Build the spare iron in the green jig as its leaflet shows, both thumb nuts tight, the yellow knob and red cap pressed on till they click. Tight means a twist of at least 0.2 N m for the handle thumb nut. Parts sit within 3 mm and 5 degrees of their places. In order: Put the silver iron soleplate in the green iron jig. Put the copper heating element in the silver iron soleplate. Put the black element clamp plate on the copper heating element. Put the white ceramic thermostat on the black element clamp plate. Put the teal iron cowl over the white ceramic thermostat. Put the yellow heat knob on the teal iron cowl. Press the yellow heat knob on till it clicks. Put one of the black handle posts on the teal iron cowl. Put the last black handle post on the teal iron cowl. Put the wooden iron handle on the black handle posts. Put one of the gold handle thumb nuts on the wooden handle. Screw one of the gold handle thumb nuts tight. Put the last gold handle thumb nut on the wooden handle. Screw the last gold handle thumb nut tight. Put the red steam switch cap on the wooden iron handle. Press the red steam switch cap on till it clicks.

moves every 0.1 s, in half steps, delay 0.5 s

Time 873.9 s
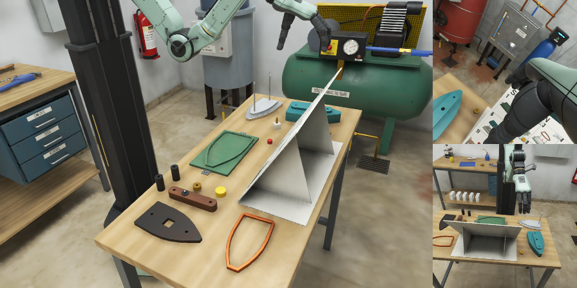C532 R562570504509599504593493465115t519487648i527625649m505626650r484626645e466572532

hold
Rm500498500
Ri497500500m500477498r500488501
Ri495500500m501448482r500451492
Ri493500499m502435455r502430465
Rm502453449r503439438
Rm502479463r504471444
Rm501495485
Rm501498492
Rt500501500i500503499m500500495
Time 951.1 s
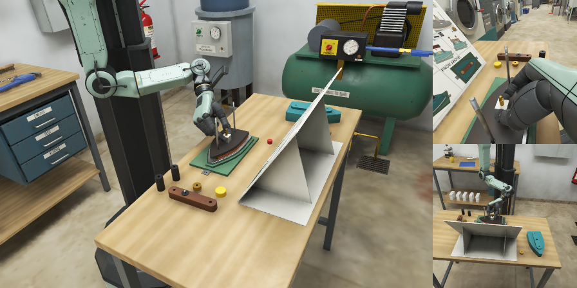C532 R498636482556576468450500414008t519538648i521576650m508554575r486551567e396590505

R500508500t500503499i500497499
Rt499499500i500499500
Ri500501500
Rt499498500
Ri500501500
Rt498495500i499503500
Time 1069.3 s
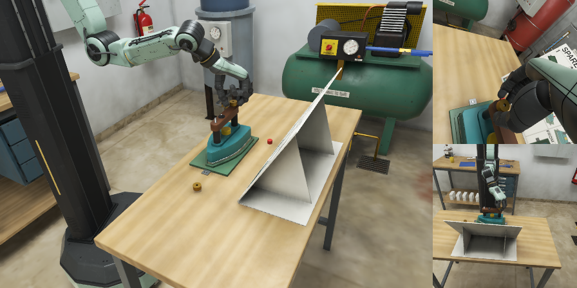C532 R505610494500600499596500526027t520533649i531579649m508580650r487549580e401566517

R501498498502420501500t500503500i500498500m500498500
R503496500502424501500t500505500i500496500m500496500
R502496501499430502500m500496500
R500496503499456502500t499504500i500496500m500496500
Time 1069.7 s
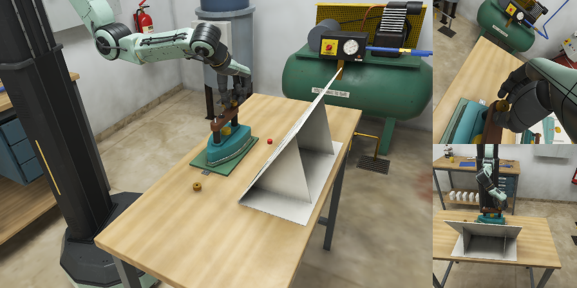C532 R506610494500600499560501580027t520533649i531579650m508580650r487549580e414559508

R500498503502484501500t499502499i500501500m501500500
Rt500510497i499498499m500497499r500500498
Rt501521494i498493498m500493497r500500496
R502500501500504500500t502529490i498488496m499489495
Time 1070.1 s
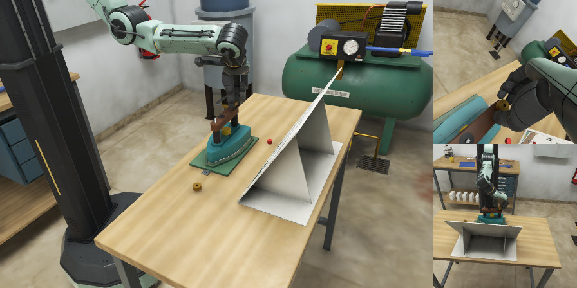C532 R506610494501600500505500600022t520535649i531577650m508577650r487549580e430546501

R500500503498524499500i499490497r500500496
R500500503498548499500t502527490i499489497m499488495r500500497
R500500503500564500500r500500497
R503500502500574500500r500501497
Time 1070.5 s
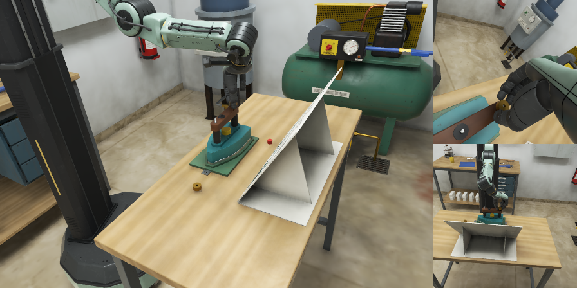C532 R506610494500600500492500600019t520536649i530575649m508575649r487549579e437540500

R503500502500580500500r500501497
R502500501500582497500t502525491i498491497m500489496r500501497
R502500501500582497500t502524492i498492497r500501497
R502500501498580499500t502523492m499490496r500501497
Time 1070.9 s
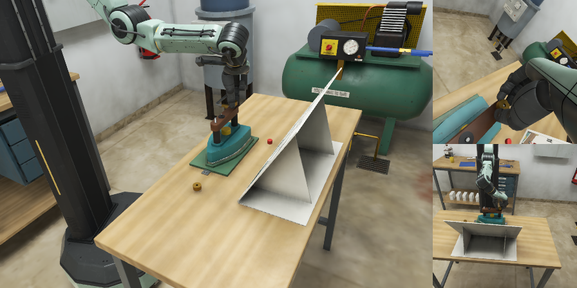C532 R505610494500600500516500599015t520539648i531572649m508574649r487549574e431546501

R503500500498576499500t502522493i499493498m499490496r500501498
R503500500500572497500t502521493r500501498
R503500500500568497500
R501500498498566499500m499491496
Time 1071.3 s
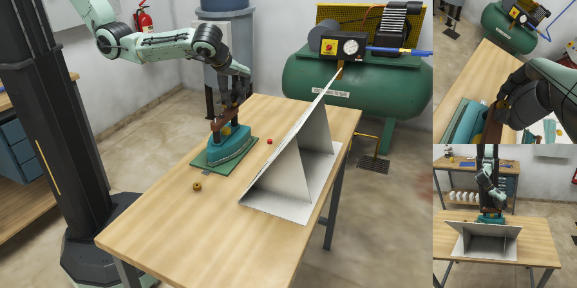C532 R505610494500600500569500572015t520539648i531572649m508574649r487550570e415558507

R501500498497564500500t502520494i499494498
R501500498500560500500
R501500498500558500500t502519494
R501500498498560499500m500492497
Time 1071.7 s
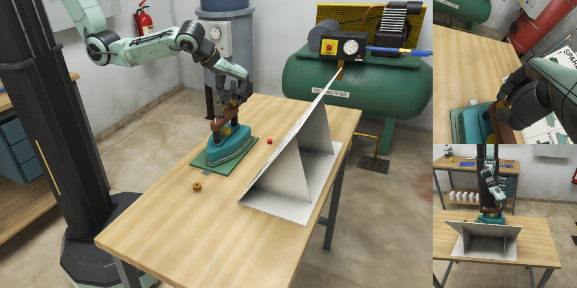C532 R505610494500600500597500523016t520538649i531572649m508574649r486551567e402566517

R501500498498562499500
R500500497499562502500
R500500497499562502500
R500500497499564502500
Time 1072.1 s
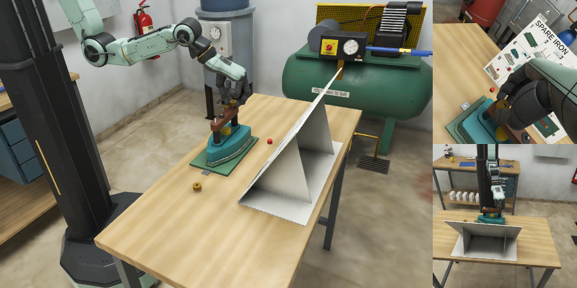C532 R506610494500600500598500481016t520538649i531573649m507574649r486551567e395568523

R500500497500568500500
R500500497500572500500
R498500499500574503500
R498500499500578503500
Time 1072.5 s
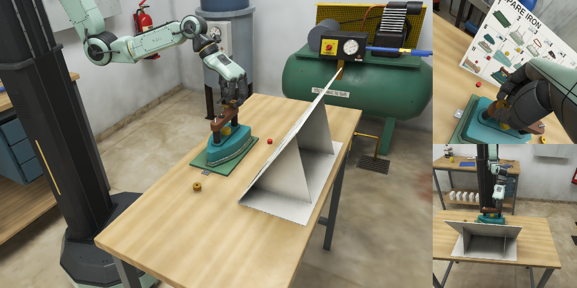C532 R506610494500600500579500439016t520538649i531573649m508574649r486551567e396569526

R497500498500580503500t501511497i499496499m500495498
R497500498500580503500t500501500i500499500m500499500
R497500498500556503500t500499500i500501500m500501500
R496500499502502501500
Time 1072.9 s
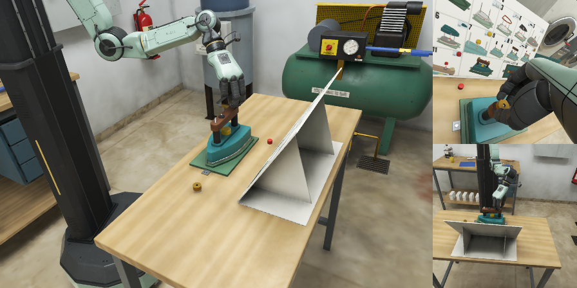C532 R506610494501600500532499405016t520538649i531573649m508574649r486551567e405566528

R497500500502456501500t500500499i500502500m500501500
R497500500500430500500m500502500
R498500499500420500500t500498500i500504500m500504500
R500500500500418500500t500497500i500504500m500503500
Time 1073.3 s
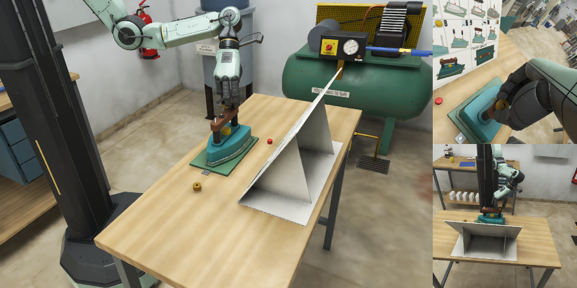C532 R506610494501600499474499404018t520537649i531573650m508575650r486551567e422558529

R502500501501420498500
R502500501500426497500i500501500r500498504
R500498500500430497500r500497507
R500498500501432498500t499500500m500501500r500498509
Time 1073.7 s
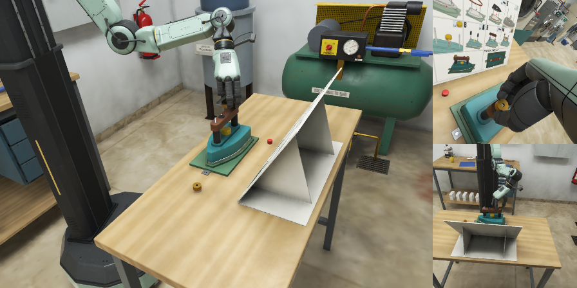C532 R505610494500600500508500400021t520535648i531576650m508576649r486551567e416561529

R500498500501436498500r500499507
R500498500500438497500r500500505
R500500500500438497500r500500503
R503498500501438498500i500501500r500500502
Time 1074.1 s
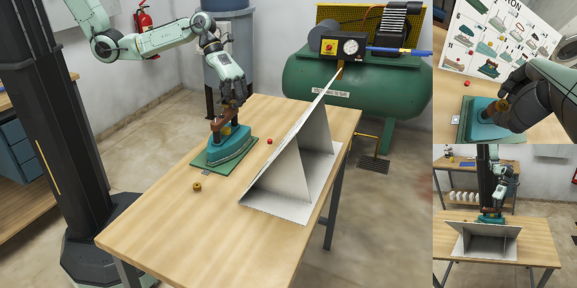C532 R506610494499600500561500421027t520533649i531579650m508579649r487550569e401567528

R503498500501438498500
R501498498501438498500r500500501
R501498498501438498500
R501498498501434498500
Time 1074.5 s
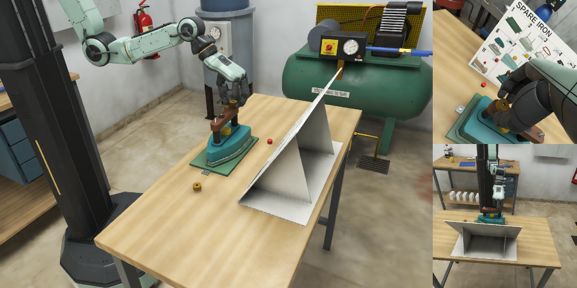C532 R505610494499600499588501453028t519532649i531579650m508580649r487548577e395569525

R500498500503432500500
R500498500502430501500
R503498500500424500500
R503498500500420500500
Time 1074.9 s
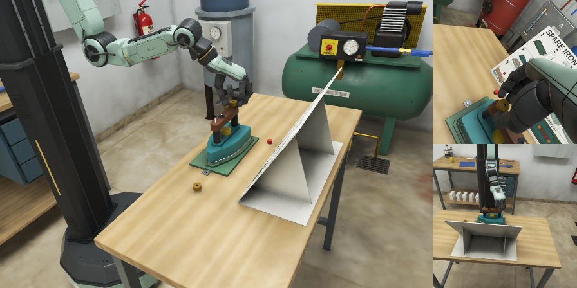C532 R506610494499600499600501498028t519532649i531580650m508580649r487548579e397568521

R501498498502420501500
R501498498502418501500
R502498501502418501500t500502500i500499500m500499500
R502498501502422501500t500505500i500496500m500496500
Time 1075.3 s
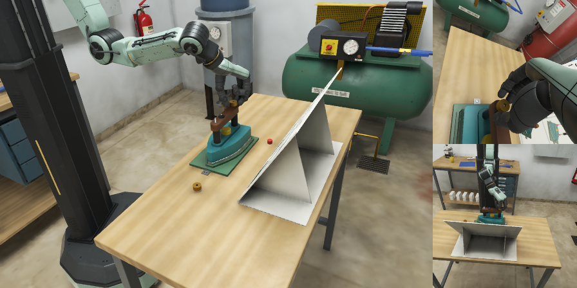C532 R505610494500600499584501554028t519532649i531580650m508580649r487549580e405564514

R502496501500428500500t500505500
R502496501500448500500t500505500i500496500m500496500
R500496500502476501500t500499500i500496500m500496500
R499498502t500504499i499500500m500499500
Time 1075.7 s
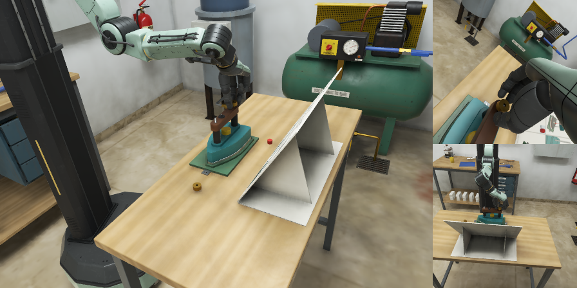C532 R506611494500600499537501593028t519532649i531580650m508580649r487549580e421554505

Rt501513496i499497499m500496498r500500497
Rt501516495i499496498r500500496
R499500502500516500500t501514496m500496498
R500500503500540500500t502515496i499495499m500495498r500500497
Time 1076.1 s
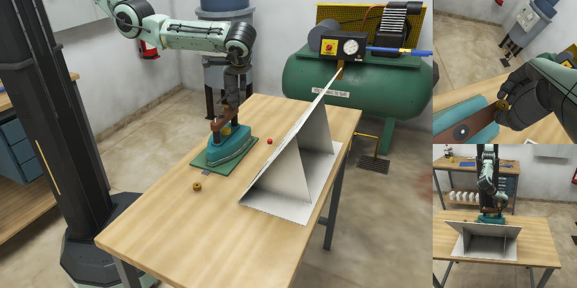C532 R506610494501600500492500600020t520536649i531576650m508575649r487549580e435541500

R500500503498562499500t502517495i499494498m500494497r500500497
R499500502498574499500t502520494i499493498m499492497r500500497
R500500503500578500500t502524492i498490497m499491496r500501497
R500500503500580500500t503525491i498490497m499490496r500501497
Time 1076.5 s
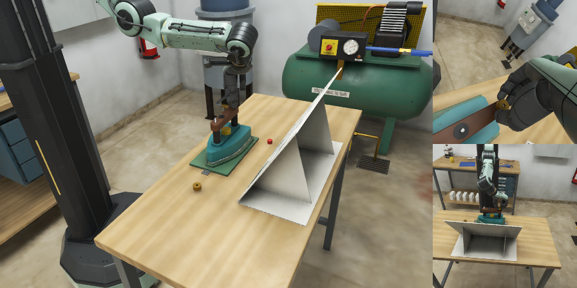C532 R506610494500600500493500600017t519538648i531574649m508574649r487549577e437540500

R500500503501582498500t503526491i498489497m500489496r500501497
R500500503500580497500r500501497
R500500503498578499500
R502500501498576499500
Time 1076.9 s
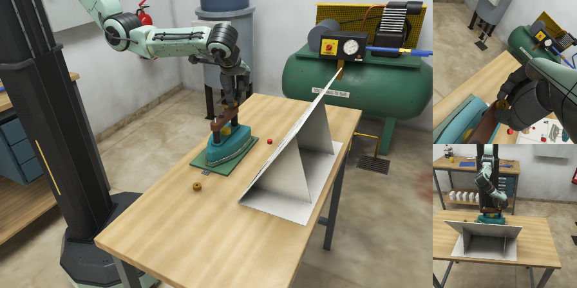C532 R506610494500600499533501594016t520539648i531574649m508574649r487549573e425551503

R502500501500570497500t502523492m500490496r500501498
R502500501500568497500t502522492i499491496m500491496
R502500501498566499500t501521493i499491497r500501499
R502500501498562499500t501520493i499492497m499492496
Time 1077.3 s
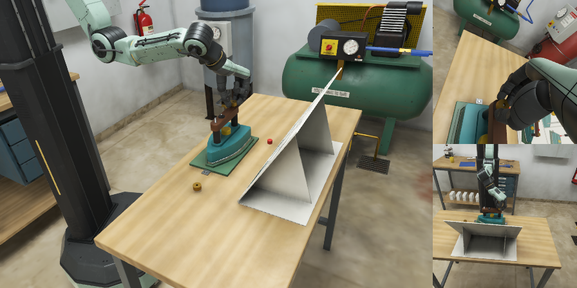C532 R505610494499600500585501553015t520539648i530573649m508573649r486550569e409562511

R502500501498560499500
R502500501498560499500
R501498498498562499500t502522492i498490497m500490496
R501498498500562500500t502524492m500489496
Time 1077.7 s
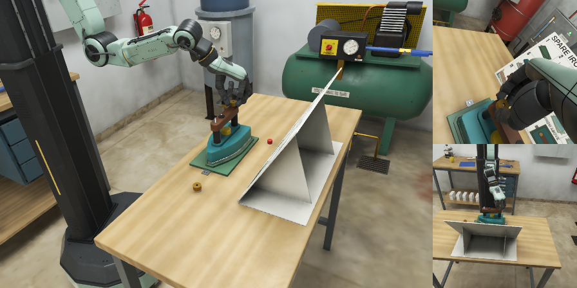C532 R506610494500600500600500502015t520539648i531573649m508573649r486551567e398567519

R501500498500562500500t502525491i498488496
R501500498497564500500
R501500498499568502500t502524492i498489497
R501500498500570500500
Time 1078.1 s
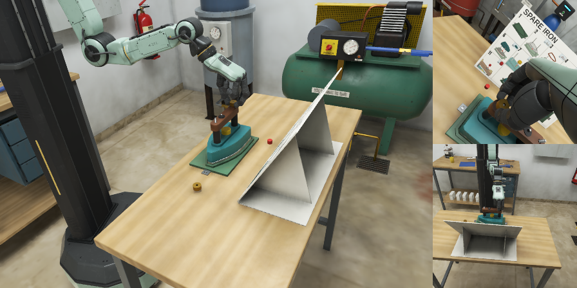C532 R506610494500600500593500463015t519539648i531573649m507573649r486552567e395569524

R500500497500574500500t502522492i498491497m500491496
R500500497499576502500t502520493m500492497
R500500497500578503500t501514496i498494498m500494498
R498500499500580503500t500504499i500498500m500498500
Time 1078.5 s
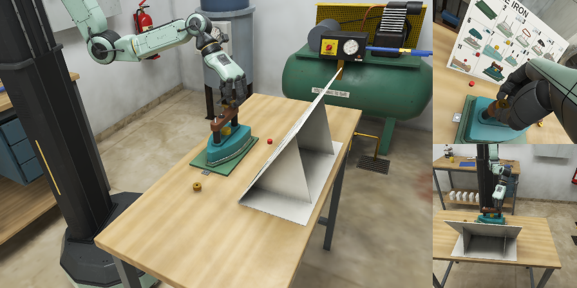C532 R506610494500600500560500420014t520540648i531573649m508573649r486552567e399568527

R498500499500568503500t499500500i500501500m499500500
R498500499500520503500t499500500m500501500
R498500499502468501500t500500499i500501500
R497500500502436501500i500501500m500501499
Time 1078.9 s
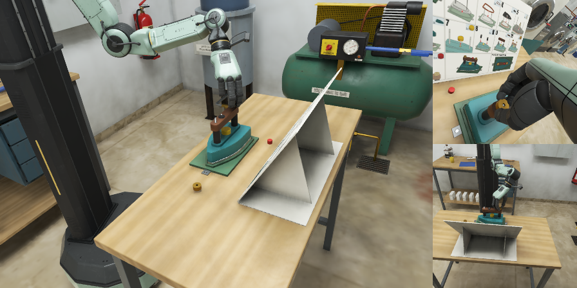C532 R506610494501600500514500401015t520539648i531572649m508573649r486552567e411563529

R497498500500422500500t500498499i500504500m500504499
R498500499501418498500t500496500i500504500m500505500
R501500498501420498500i500504500
R500500500500424497500i500502500m500501500r500499502
